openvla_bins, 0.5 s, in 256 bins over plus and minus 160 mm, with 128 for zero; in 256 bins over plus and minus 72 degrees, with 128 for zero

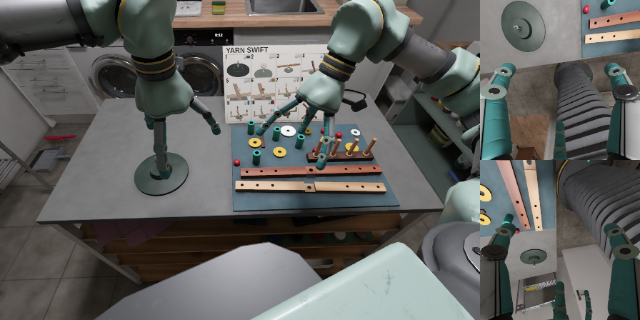R 122 -45 513, -34 76 55, -42 40 -81, 142, tips 0 -82 147, 71 41 147, -71 41 147. L -127 -40 467, 0 64 77, 92 -31 26, 142, tips 0 82 147, 71 -41 147, -71 -41 147. Base. Head -24 50. Camera 627, 0 -64 -77

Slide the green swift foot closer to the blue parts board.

115 113 125 140 125 108 255 128 128 128 128 128 128 128 128 128 128 128 128 128 128 128 255 128 128 128 128 128 128 128 128 128 128 128 128 128 128
